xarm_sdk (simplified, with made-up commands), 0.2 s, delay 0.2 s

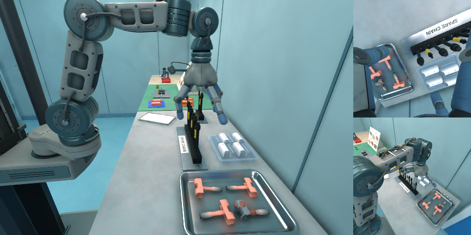R 586 -78 229, 1 0 -100, 95 32 1, 119, tips 0 -68 157, 124 0 138, 0 70 158, -124 0 138. Base. Camera 446 -592 435, 11 91 -40, 99 -12 0
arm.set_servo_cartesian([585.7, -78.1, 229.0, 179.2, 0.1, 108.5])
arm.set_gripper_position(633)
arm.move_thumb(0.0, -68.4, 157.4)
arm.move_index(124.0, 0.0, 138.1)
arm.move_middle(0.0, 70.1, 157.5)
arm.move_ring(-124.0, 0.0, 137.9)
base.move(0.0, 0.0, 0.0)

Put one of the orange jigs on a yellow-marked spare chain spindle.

arm.set_servo_cartesian([577.1, -117.5, 216.9, 178.6, 0.0, 75.1])
arm.set_gripper_position(437)
arm.move_thumb(0.0, -48.1, 157.4)
arm.move_index(124.5, 0.0, 138.0)
arm.move_middle(0.0, 51.0, 157.5)
arm.move_ring(-124.1, 0.0, 137.6)
